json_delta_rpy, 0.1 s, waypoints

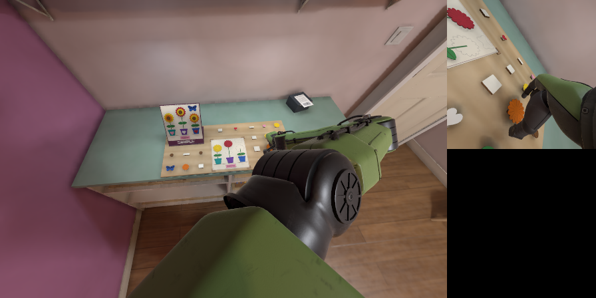R 229 -589 36, -17 -24 -96, 83 -56 -1, 47, tips 15 5 125, 15 89 126, 6 44 74, -10 40 66. Base. Head -46 57. Camera 99 -50 756, 37 -39 -84, -72 -69 0

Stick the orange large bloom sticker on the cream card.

{"arm": {"position": {"x": 0.3, "y": 0.0, "z": -11.3}, "rotation": {"roll": 0.3, "pitch": -1.0, "yaw": -0.7}, "grip": 0.34, "thumb": {"thumb_x": -0.1, "thumb_y": 9.6, "thumb_z": 0.0}, "index": {"index_x": 0.0, "index_y": -10.0, "index_z": 0.0}, "middle": {"middle_x": 0.0, "middle_y": 0.0, "middle_z": -0.2}, "ring": {"ring_x": 0.0, "ring_y": 0.0, "ring_z": 0.1}}, "head": {"pan": 0.6, "tilt": 0.0}}
